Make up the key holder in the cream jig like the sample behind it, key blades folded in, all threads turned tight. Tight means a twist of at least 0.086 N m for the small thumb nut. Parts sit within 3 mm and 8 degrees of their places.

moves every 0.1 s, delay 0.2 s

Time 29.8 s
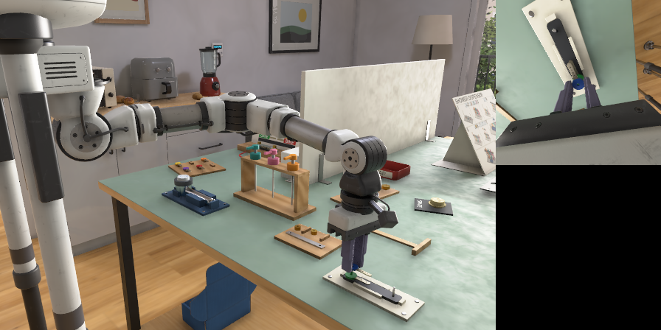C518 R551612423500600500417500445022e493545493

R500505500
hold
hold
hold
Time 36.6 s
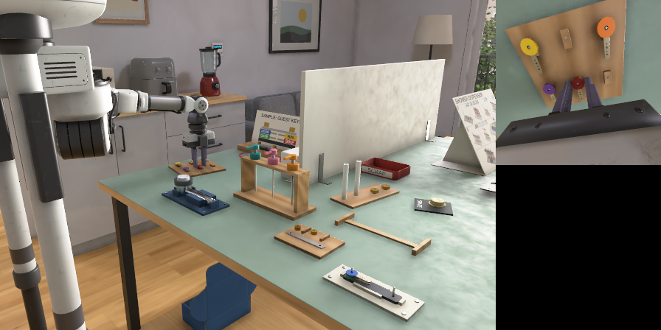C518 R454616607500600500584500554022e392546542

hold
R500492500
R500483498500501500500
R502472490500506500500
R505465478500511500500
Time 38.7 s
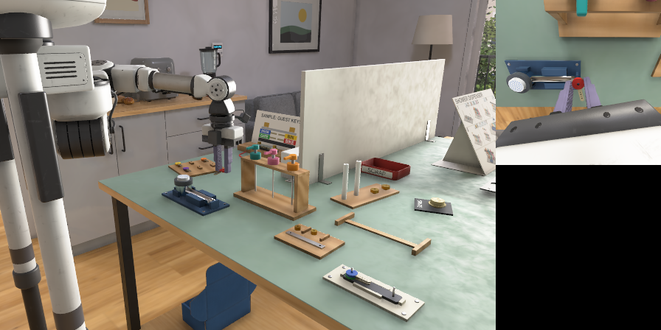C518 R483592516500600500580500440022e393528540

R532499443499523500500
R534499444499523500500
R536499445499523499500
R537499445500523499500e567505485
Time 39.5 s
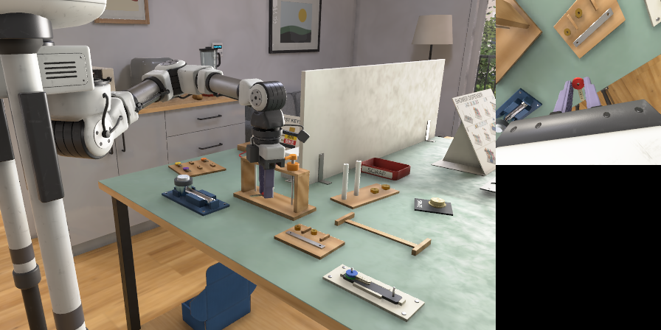C518 R512592467499600500525500403022e446528535

R542501449500523499500
R543502450500523499500
R544504452500523500500
R545505453499523500500
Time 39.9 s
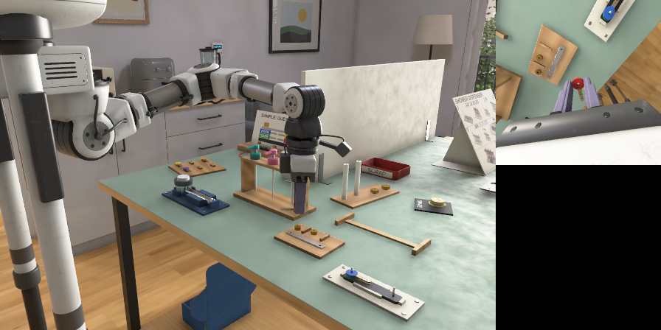C518 R529592445499600500491500400022e471530519

R546507454499523499500
R547510455499522499500
R547515457500522499500
R545521460500522499500
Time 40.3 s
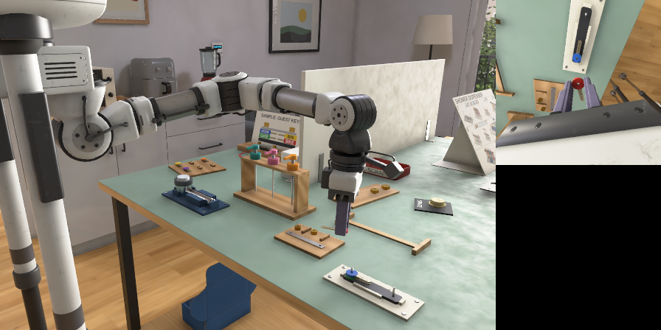C518 R548594424499600500458499409022e489534498

R536528469500520499500
R525531480500516499500
R514526492499510499500
R506518499499505499500
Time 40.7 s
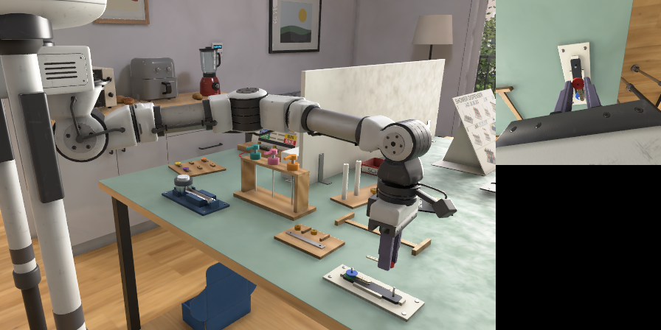C518 R564603408499600500433500426022e500541474

R501510502
hold
hold
hold
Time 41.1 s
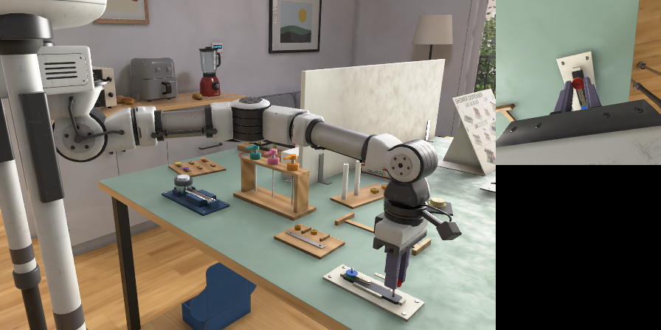C518 R566610407500600499428500431022e501546469

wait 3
R500501500
R500503499500501500500
R500505499
R500505500
R500505500
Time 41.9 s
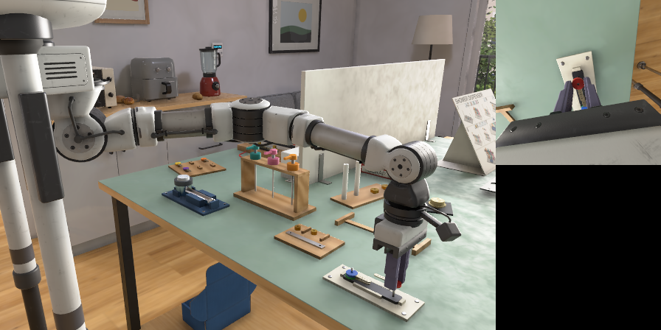C518 R566611407500600500427500431022e501546470

R500505500
R500505500
R500505500
hold
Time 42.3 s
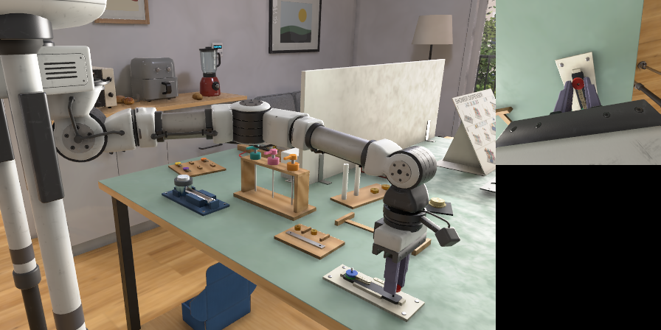C518 R566613407500600500427500431022e501547469

hold
R500500500
hold
R500501500
R500504500
R500507500
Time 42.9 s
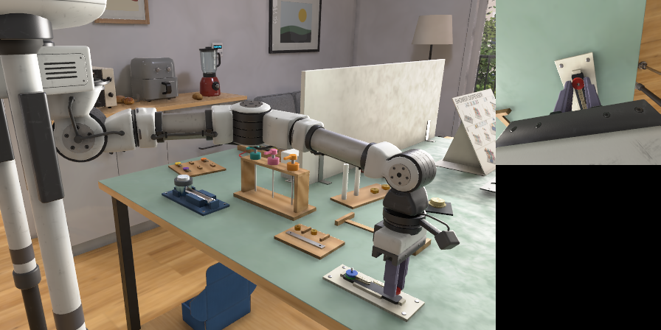C518 R566614407500600500427500431022e501548469

R499506500
R500504500500500500514
hold
hold
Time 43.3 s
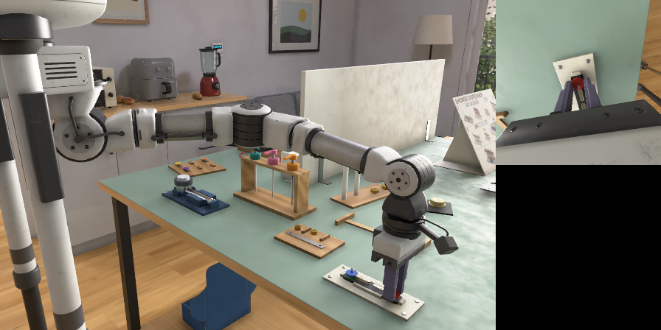C518 R566616407500600500427500431022e501549469

hold
hold
hold
hold
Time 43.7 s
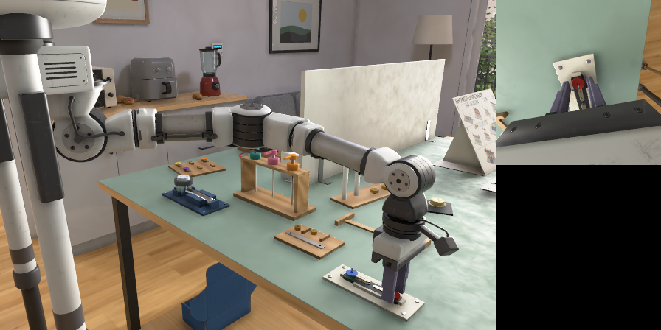C518 R566616407500600500427500431036e501549469

hold
R500492500
R499483501500499500500
R494472506501496500500
R487465514500492500500
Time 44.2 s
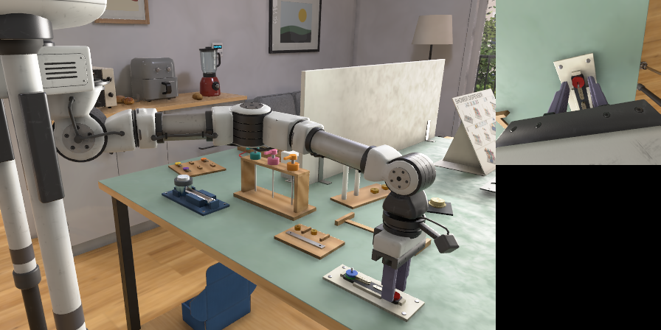C518 R566614407500600499427500431036e501549469

R476465527500486500500
R466472540500481500500
R460480547500478500500
R457486549500478501500e469488559
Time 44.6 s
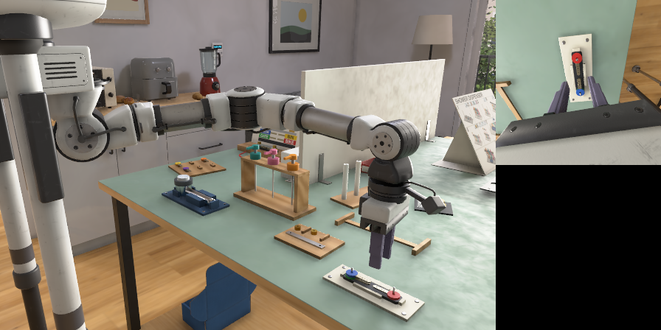C518 R559601415500600500439500421036e498541479

R457490550500478501500e465492556
R458493550500478501500
R458496551500477501500
R458497551500477501500
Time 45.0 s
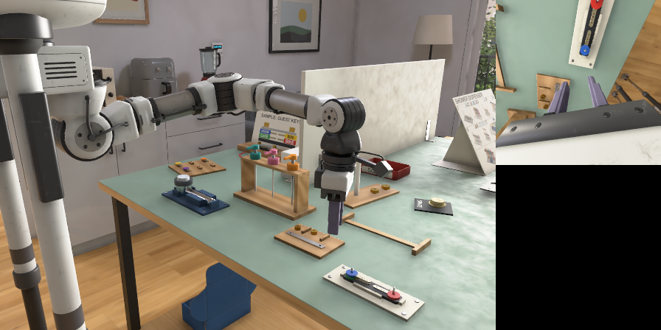C518 R541595436501600500467500406036e486535504

R458498552500478501500
R459498553500478501500
R460499553500478500500
R460500553500478500500e440498530
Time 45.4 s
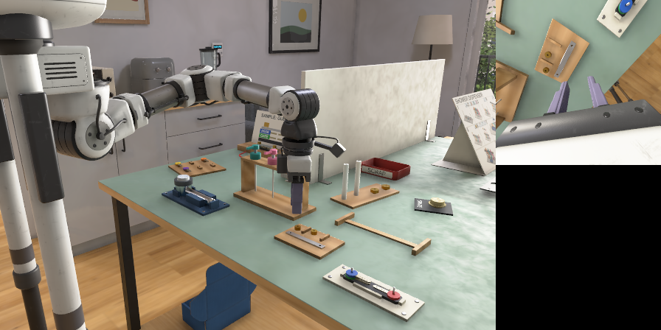C518 R524594458500600500499500400036e466531524

R460500553500478501500e437500526
R461500554500478501500
R462500554500478501500
R462500554500478501500
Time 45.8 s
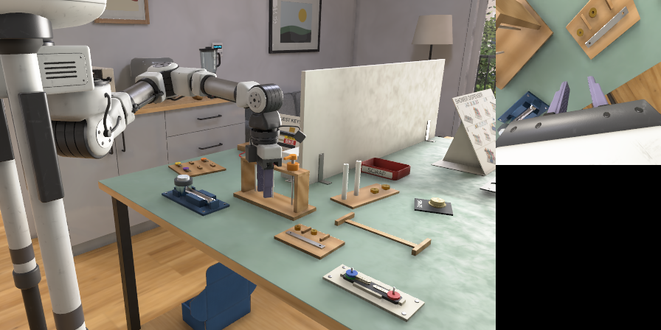C518 R507594481500600499531499405036e440530538

R463500554501478500500
R464500554501478500500
R464500555500478501500
R464501555500479501500e447505493
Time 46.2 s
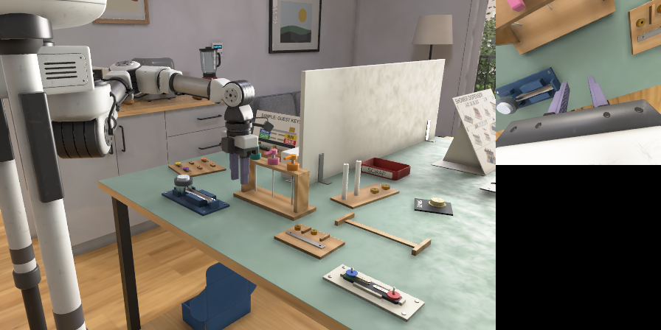C518 R492594504501600500560499420036e412529542

R465501556500479501500
R466500556500478500500
R466500556501478500500
R467500556501478500500
